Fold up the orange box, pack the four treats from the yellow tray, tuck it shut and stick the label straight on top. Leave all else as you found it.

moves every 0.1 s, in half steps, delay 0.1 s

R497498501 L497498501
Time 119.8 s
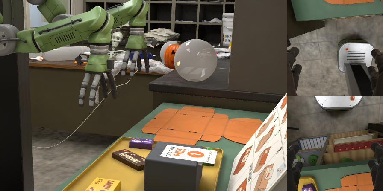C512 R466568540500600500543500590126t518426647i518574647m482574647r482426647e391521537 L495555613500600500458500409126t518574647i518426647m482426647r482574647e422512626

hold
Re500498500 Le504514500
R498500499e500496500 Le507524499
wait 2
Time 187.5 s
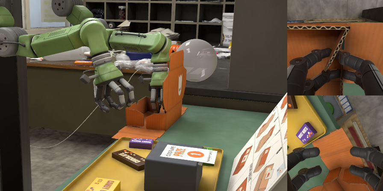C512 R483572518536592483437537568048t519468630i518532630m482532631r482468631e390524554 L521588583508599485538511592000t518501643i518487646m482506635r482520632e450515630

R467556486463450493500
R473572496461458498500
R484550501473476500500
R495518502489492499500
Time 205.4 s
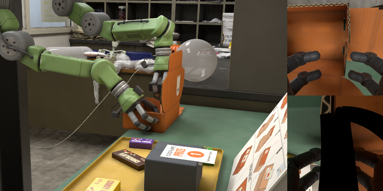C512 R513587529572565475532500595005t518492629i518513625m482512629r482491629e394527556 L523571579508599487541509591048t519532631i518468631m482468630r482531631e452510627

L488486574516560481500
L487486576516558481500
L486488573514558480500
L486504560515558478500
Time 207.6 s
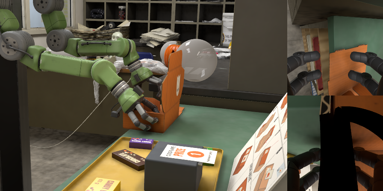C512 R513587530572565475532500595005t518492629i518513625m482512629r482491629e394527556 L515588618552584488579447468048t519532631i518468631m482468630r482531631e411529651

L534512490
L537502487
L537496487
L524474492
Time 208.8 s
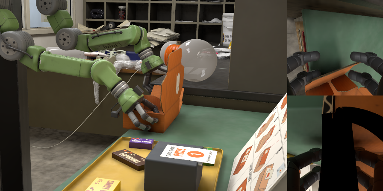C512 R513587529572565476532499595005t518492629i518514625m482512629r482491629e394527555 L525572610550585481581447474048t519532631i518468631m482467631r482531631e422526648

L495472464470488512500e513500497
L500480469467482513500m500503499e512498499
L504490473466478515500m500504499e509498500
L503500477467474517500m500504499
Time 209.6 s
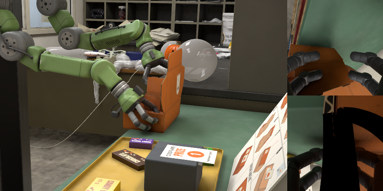C512 R513587529572565476532500595005t518492629i518514625m482512629r482491629e394527556 L524565597543579456590463521048t519531631i518468631m482470630r482532631e424525647

L502504479477468515500
L503502477479466516500m500498500
L500498473480464514500
L496488462482462514500m500498500
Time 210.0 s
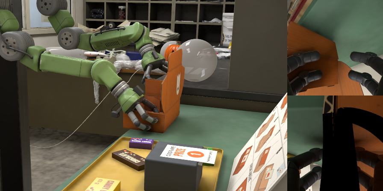C512 R513587529572565476532500595005t518492629i518514625m482512629r482491629e394527556 L524565592544576452585480548048t519532631i518468631m482470630r482532631e424525647

L495482455485460513500
L496494458487460509500m500497501
L497512465488460507500m500499501
L501524471487460505500
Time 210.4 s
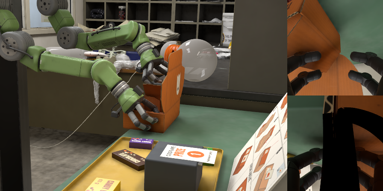C512 R513587530572565476532500595005t518492629i518514625m482512629r482491629e394527556 L524563584551575457568495573046t519532631i518470630m482468630r482532631e424525645

L505534476487458503500
L509544482493460496500
L512548484496466489500i500498501
L514552494497478483500
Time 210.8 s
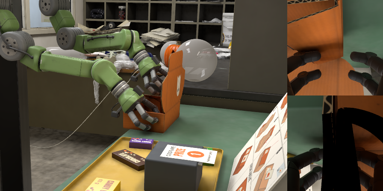C512 R513587530571565475533500594005t518492629i518513625m482512629r482491629e394527556 L525570579561572468543503590046t519532631i518469630m482468631r482532631e424526643

L516552503498488481500
L509534504500494487500
L503514504
Li500500501
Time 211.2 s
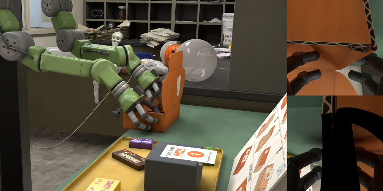C512 R513587530571565475533501594005t518492629i518513625m482513629r482491629e394527556 L528579578572565475532501595049t519532631i518467631m482468631r482532631e424528642

hold
L499504502i500501501
Lt500498500m500503500r500497500
L504508502507502499500t500496500i500501500m500505500r500495500
L507510499512502499500i500501500r500495500
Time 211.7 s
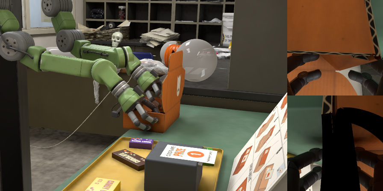C512 R513587530571565475533501594005t518492629i518513625m482513629r482491629e394527556 L528579578572564475532501595048t519531631i518467631m482469631r482531631e423528642

L508512497512500499500t500494500m500505500r500495500
L508512497510500498500m500505500r500495500
Rr500516489 L506510501510502498500t500496500m500505500r500495500
L505508504509502495500m500505500r500495500
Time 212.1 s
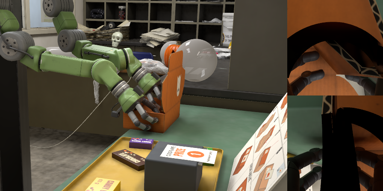C512 R513587530571565475533500594005t518492629i518514625m482513629r482491629e394527556 L530581578573565479533494594042t519525631i518466631m482475631r482525631e426527640

L504510506510500494500m500505500r500495500
L502510505510500494500t500499500m500505500r500495500
L503508504510500494500t500498500m500505500r500495500
L503508504508500493500t500498500m500505500r500495500
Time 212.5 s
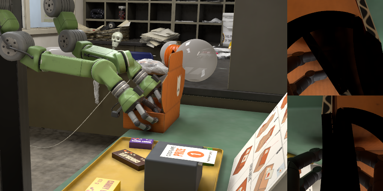C512 R513587530571565475533500594005t518492629i518514625m482513629r482491629e394527556 L530583579575564483533486593040t519523631i518466631m482481631r482519631e426528639

L501506503504500495500t500497500m500505500r500499500
Lt500497500m500505500r500501500
L500500500503500499500t500497500m500501500
Lt500497500
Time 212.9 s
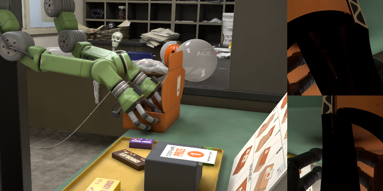C512 R513587530571565475533500594005t518492629i518514625m482513629r482491629e394527556 L531584579577562485533482593037t519519631i518467631m482485631r482517631e426528639

L502502501500500500500t500497499m500500499
Lt500497500
Lt500498500
Lt500498500
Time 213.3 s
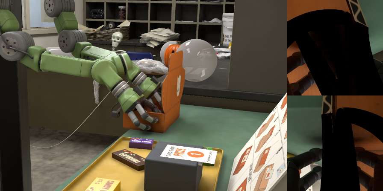C512 R513587530571565475533500594005t518492629i518514625m482513629r482491629e394527556 L531584579577562485533481593033t519515631i518467631m482484631r482518631e426528638

hold
hold
Lt500498500
hold
hold
Lt500499500
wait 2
Lt500499500
hold
Lt500502500
Lt500500498i500509498m500507497r500493497
Lt500495495i500516495m500514493r500486493
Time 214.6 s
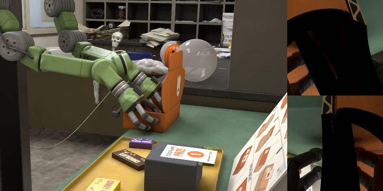C512 R513587530571565475533500594005t518492629i518514625m482513629r482491629e394527556 L531584580577562485533481592030t519513631i518467631m482484631r482518631e426528638

Lt500490493i500521491m500518489r500482489
Lt500492495i500519492
Lr500482490
Li500512495m500515491
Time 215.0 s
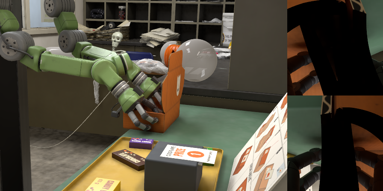C512 R513587530571565475533500594005t518492629i518514625m482513629r482491629e394527556 L531584580577562485533482593018t519510628i518476629m482488629r482515629e426528638

L498500499i500507498
Li500503500m500514492
hold
hold
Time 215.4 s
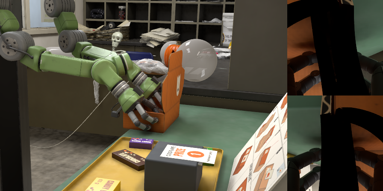C512 R513587530571565475533500595005t518492629i518514625m482513629r482491629e394527556 L531584580577562485533481593010t519508627i518482627m482489628r482513629e426528639

L498502495t500495497i500503499m500515491r500484490
Rr500515490 L499502493m500516490
L499502493t499494496r500483489
L499500493
Lt500495497i500505497m500514491r500484490
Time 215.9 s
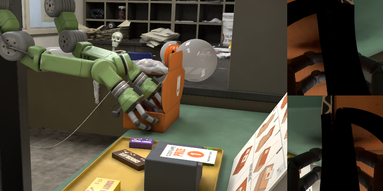C512 R513587530571565475533500594005t518492629i518513625m482512629r482491629e394527556 L531585580577562485533481593008t518508627i518484627m482490628r482513628e427528638

hold
hold
hold
L498500495495500502500
L498500495487500505500m500513492
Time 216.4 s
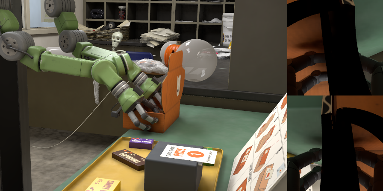C512 R513587530571565475533500594005t518492629i518513625m482512629r482491629e394527556 L531585580577562485533481593006t519508627i518485626m482490628r482513628e427528638

L498498495484500505500
L498498495484500505500i500502499
L499498493484500505500m500514491
L499498493483500503500r500486491
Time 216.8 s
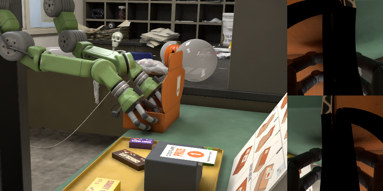C512 R513587530571565475533500594005t518492629i518513625m482512629r482491629e394527556 L531585580574563479534492594006t519509628i518487625m482490629r482511628e426528640

L498498495483504503500r500487492
L498498495485510504500
L499498493487514505500
L499498493485514504500
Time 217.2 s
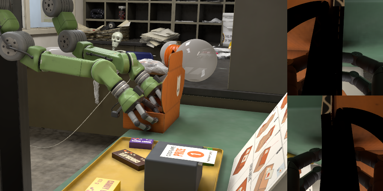C512 R513587529571565475533501594005t518492629i518513625m482512629r482491629e394527556 L531585580571563469538503593006t519510628i518487625m482489629r482510628e425528642

L499498493485512504500
L499498493487512505500
L497496492490508502500m500516489r500488493
hold
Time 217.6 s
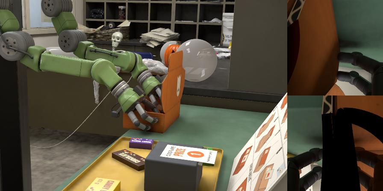C512 R513587529571565475533500594005t518492629i518513625m482512629r482491629e394527556 L531584579565562456547513587008t519510628i518486625m482489630r482510628e425528643

L497498492
hold
hold
L495502496505492498500t500494498i500500499m500515489r500491495
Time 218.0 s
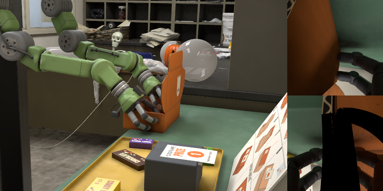C512 R513587529571565475533500594005t518492629i518513625m482512629r482491629e394527556 L531584579564562455548513587008t519510628i518486625m482489630r482510628e425528644

L495506497514482494500t500496499i500497501m500512491r500494497
L495510497518480491500t500498500i500495501m500510493r500496498
L497516496517480493500t500499500i500494503m500508494r500498499
L496518498511486496500t500500501i500494503m500506496
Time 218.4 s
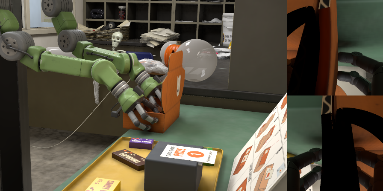C512 R513587529571565475533500594005t518492629i518513625m482513629r482491629e394527556 L531585579572563469538501592011t519510628i518483626m482490629r482511628e425528642

L496520498505494498500m500504497r500499500
L497524501500496500500i500497501m500504498
L497528501t500499499i500498500m500503499r500498499
L497532501499496497500i500498500
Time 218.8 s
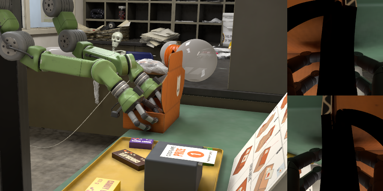C512 R513587529571565475533500594005t518492629i518513625m482512629r482491629e395527556 L531586579573563474535499594017t519511629i518478629m482490628r482512628e426528640

L496536503497496496500t500499499m500502500
Rm500482489r500516489 L498540504496496494500
L498542504i500499500
L498542504497496492500
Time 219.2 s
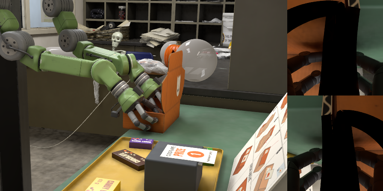C512 R513587529571565475533500594005t518492629i518513625m482512629r482491629e395527556 L531586579572564473535499593020t519512629i518476629m482490628r482512628e427527640

L498542504
Lr500498499
hold
hold
R499512502t500508494i500498499m500484490r500514490 L498530504t500497498i500503499m500504498r500494498
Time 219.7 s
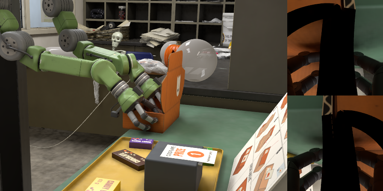C512 R513587529571565474533500594005t518492629i518513625m482512629r482491629e395527556 L531587579571565474536497593020t519512629i518476629m482490628r482513628e427527640

R501506503t500507495i500499500m500486492r500513492 L498518504492494494500t500496498i500506498m500506497r500492497
R503502504t500506496i500501501m500487493r500512493 L500506504t500493497i500508497m500509496r500490496
R508494502i500502501r500511493 L502494501
R524484483t501505496m500488494 L519482480497496492500i500503499
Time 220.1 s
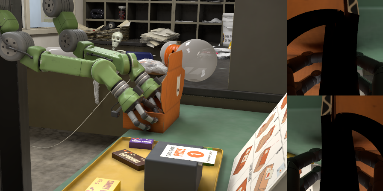C512 R513586529571565474533501594006t518492629i518514626m482512629r482491629e394527556 L531586579571566474535500594013t519511629i518482627m482490628r482512628e427527640

R542476460r500510494 L539474457
R554482440i500501500m500489494 L551480436m500510495
R559492426r500509494 L556490423
R556498427i500501500 L555496420
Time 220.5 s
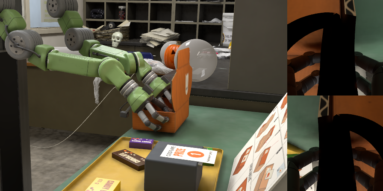C512 R523583519573564475533500595008t519492629i518515626m482512629r482491629e402525553 L540583569573564474534500594011t519511630i518484626m482490629r482511628e434525634

R548502434 L546500429
R527510462 L525508459
R507516490 L505516485
R496510505 L496522498498498499500
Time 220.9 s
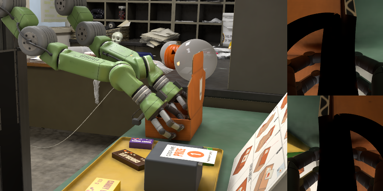C512 R531586507573563475533500595008t519492629i518516626m482513629r482491629e415521546 L549586558573564475533499594011t519510629i518484626m482490629r482511628e447518621

L494524499
R500506504 L495526502
Rm500491495
hold
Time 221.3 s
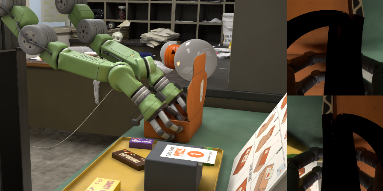C512 R530586507572564474533500594009t519491629i518516626m482512629r482490629e416521546 L549586557571565474534500594011t519511629i518484626m482490629r482511628e450516619

hold
R504498506t499504497m500493496r500508495
R504496506t500501499m500497499r500503499
R505494504t500499500m500501500r500499500
R505490504i500502500r500499500
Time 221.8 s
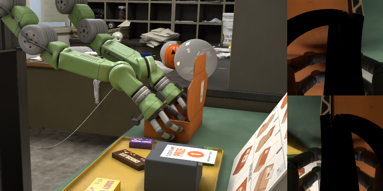C512 R530586508572565474533500594010t519490630i518516626m482512629r482490630e416521546 L549587557571565474534500594011t519511629i518484626m482490629r482511628e450516619

R503476504t500499499i500503500m500502499r500499499
R499462502500496496500t500499499i500503500m500503500r500499499
R476442499499484497500t500493500i500506501m500506500r500493499
R453430495499470497500t500486500i500513505m500512501r500485499
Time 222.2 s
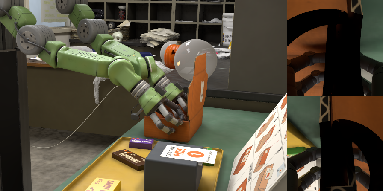C512 R530579508574563477530500595016t519487630i518519626m482514629r482487630e414521547 L549587557571566474534501594011t519511629i518484626m482490629r482511628e450516619

R458442482500458496500t500482500i500516512m500516501r500482500
R480458463500454491500t500487500i500513510r500487501
R503474448500454491500i500507505
R522482446501456494500t500498501i500501499
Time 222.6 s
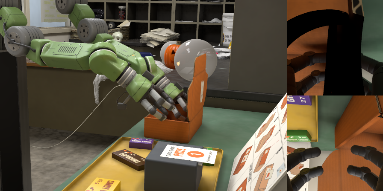C512 R522568504580560499501500600051t519469630i518536637m482530630r482470630e406522544 L549587557571566474534500594011t519511629i518484626m482490629r482511628e451515618

R545486467500468496500i500498496
R556492494501482498500i500497495
R536498527i500497495
R507500550
